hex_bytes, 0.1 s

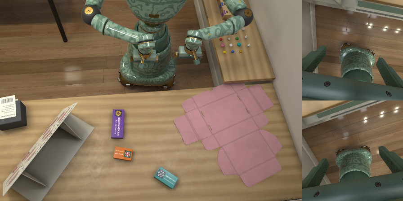R 36 1161 738, -1 100 0, -100 -1 -5, 110. L 265 1159 771, 0 100 1, -100 0 -5, 110. Base. Camera 1243, 6 91 42, 100 -7 0

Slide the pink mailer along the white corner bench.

80080080080080080000080080080080080080000082580080A
